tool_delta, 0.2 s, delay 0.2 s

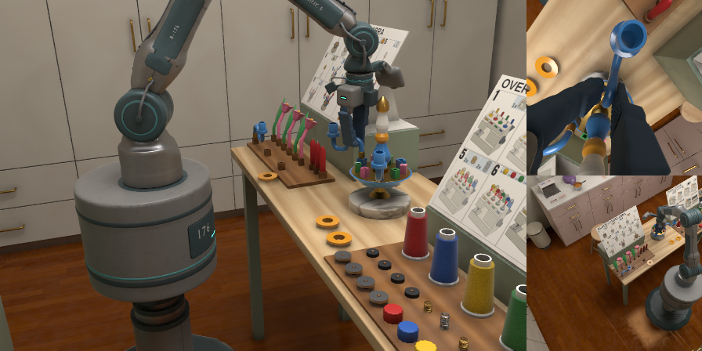R 213 415 1288, -1 100 5, 70 -3 72, 16. Base. Camera 1330, -2 36 93, 100 5 0

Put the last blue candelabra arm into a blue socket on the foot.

R500503492500500500506
